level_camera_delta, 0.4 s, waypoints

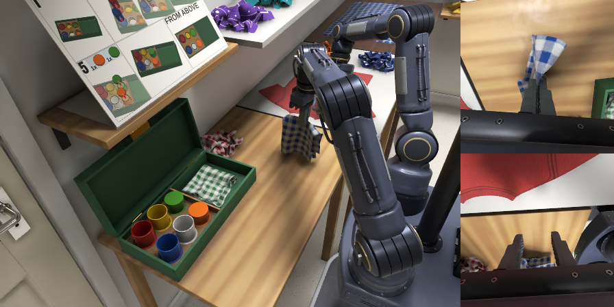R 322 683 1130, -22 90 -38, 87 0 -49, 41. L 185 645 919, -4 100 3, -70 -1 -72, 2. Base. Camera 802, -5 64 77, 100 8 0

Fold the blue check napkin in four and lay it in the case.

R500500500 L497500495500504501501 B500500500
